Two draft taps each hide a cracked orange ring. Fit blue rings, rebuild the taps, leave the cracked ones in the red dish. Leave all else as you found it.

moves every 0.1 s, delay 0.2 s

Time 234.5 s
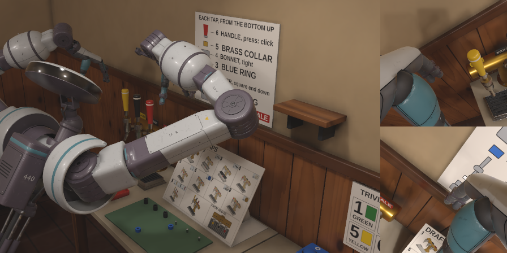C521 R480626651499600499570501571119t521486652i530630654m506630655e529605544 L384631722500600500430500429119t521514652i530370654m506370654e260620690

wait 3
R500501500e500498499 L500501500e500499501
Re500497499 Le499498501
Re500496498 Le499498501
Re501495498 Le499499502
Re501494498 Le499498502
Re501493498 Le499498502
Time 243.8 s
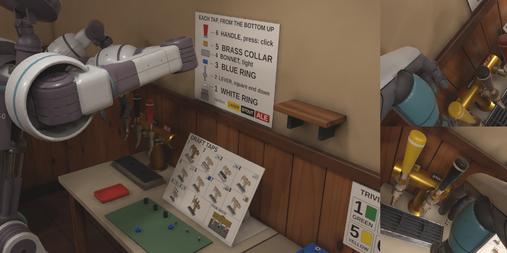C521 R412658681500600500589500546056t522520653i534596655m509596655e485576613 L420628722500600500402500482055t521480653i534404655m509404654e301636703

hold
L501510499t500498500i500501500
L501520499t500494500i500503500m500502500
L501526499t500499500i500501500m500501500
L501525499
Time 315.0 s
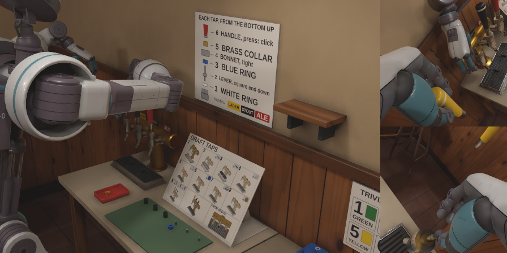C521 R417674730508600496412509546024t518543650i534587654m509587655e474613618 L367634753500600500400500495020t522466653i534425655m509425654e263623689

R503498478502500503500t503488502
R500499490t504494501
Rt504500501
R499501501499500500500t503503500i499500500
Lt504478494
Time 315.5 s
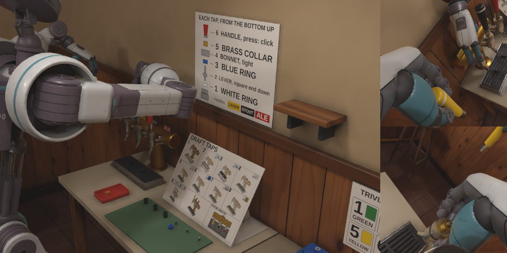C521 R419674722505600498411505546041t519526653i534587654m509587655e484615611 L367634753500600501400500495020t522466653i534425655m509425654e263623689

Rt501504500i500498501m500497500
Rt500506500i500495501m500495500
Ri500496500m500495500
Rt500505500i500494500m500499500
Rt500503499i500496499m500497499
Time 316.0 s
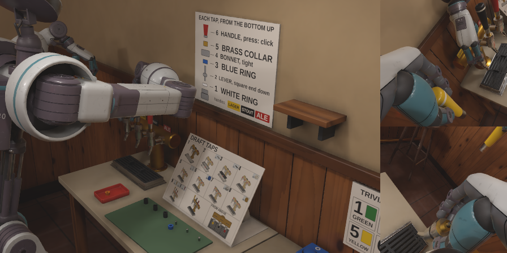C521 R419674722505600498411505546032t521532653i534584655m509584655e483615611 L367634753500600500400500495020t522466653i534425655m509426654e263623689

Rt502516496i499490498m500491497
Rt503528491i498485496m499486495
Rt502523493i498488496m500489495
R500500500500502500500t502522494m500489496
R500500501500506500500t502521494i498488497
R500500501500513500500
R500500501500523500500t503524493i498487497m499488496
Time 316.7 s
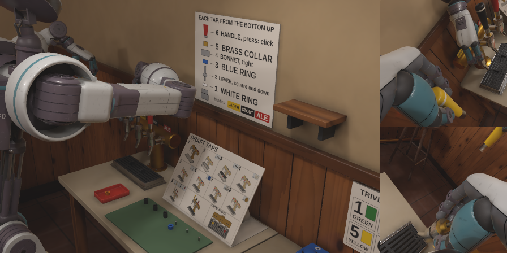C521 R419674722505600497412505548028t521534653i534582654m509583654e484615610 L367634753500600500400500495020t522466653i534425655m509426654e263623689

R500500501500530500500t504526492i498486496m499487495
R501500501501533500500t505528491m499486495e514485490
R501500501501534500500t505527492
R501500501501534500500t506526492i497488496m499487495
R501500501501533500500
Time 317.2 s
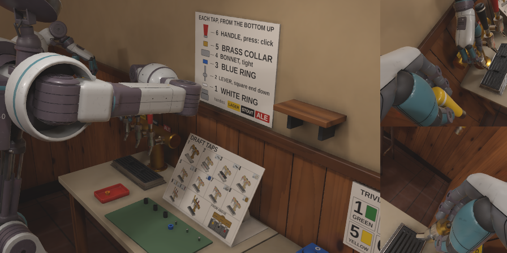C521 R419674722503600495444506582028t519534653i535581655m509583655e490609606 L367634753500600500400500495020t522466653i534425655m509426654e263623689

R501500502501534500500t509524493i497489497
R502500502500531500500t511524493i497490497e496497505
R501500500500500500500t513524493
R501500500
Rt514524493
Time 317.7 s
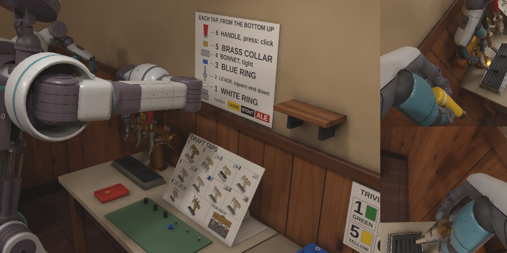C521 R418674722500600494493506600028t514534652i534579654m510584655e490608606 L367634753500600500400500495020t522466653i534425655m509426654e263623689

hold
hold
Rt511523494m499488496
R500500500500499500500t506511498i499495499m499494498
R500500500500497500500t500501500i500501500m501500500
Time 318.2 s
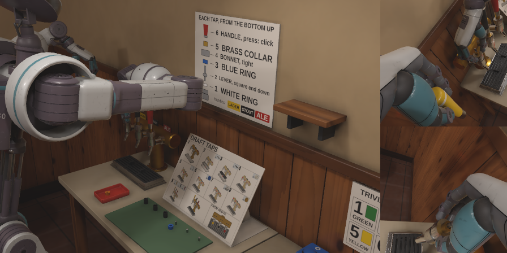C521 R419674722501600495481505598028t517534653i534581655m509583654e491608606 L367634753500600500400500495020t522466653i534425655m509426654e263623689

R500500500500497500500t500499500m500501500
R500500500500497500500i500501500
R500499500500496500500t501499500i500501500m500501500
R500497500500496500500t501499500i500502500m500502500 L501500499
R500490500t501495500i500506500m500506500 L509501495500499500500
